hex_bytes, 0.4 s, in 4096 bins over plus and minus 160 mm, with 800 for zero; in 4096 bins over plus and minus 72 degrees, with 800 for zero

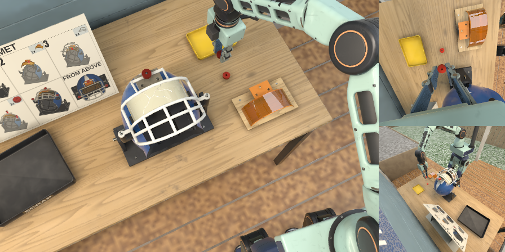R 92 1065 579, -1 100 0, 51 1 -86, 24. Base. Camera 1976, 0 95 31, 100 0 0

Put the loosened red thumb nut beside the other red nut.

A4E86FC367FA7FF871FF6800800800
